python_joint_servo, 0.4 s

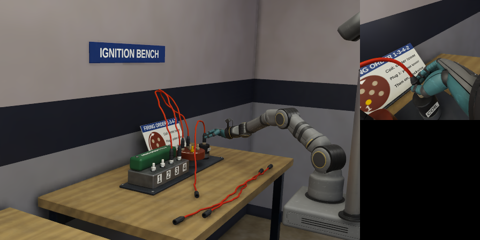R joints 29 55 -4 62 105 30 -37, 716 -251 127, 75 56 -36, 60 -80 0, 13, tips 12 26 105, 16 52 106, 4 52 105. Torso joints 525. Base. Camera -188 1631 556, 48 -86 -16, -87 -50 3
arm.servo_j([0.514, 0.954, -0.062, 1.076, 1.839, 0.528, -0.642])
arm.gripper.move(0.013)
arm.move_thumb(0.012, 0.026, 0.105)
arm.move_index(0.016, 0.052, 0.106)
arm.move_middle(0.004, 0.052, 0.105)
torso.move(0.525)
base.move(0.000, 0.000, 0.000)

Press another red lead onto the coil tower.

arm.servo_j([0.519, 0.953, -0.064, 1.076, 1.826, 0.541, -0.633])
arm.gripper.move(0.019)
arm.move_thumb(0.012, 0.023, 0.104)
arm.move_index(0.015, 0.055, 0.105)
arm.move_middle(0.004, 0.055, 0.104)
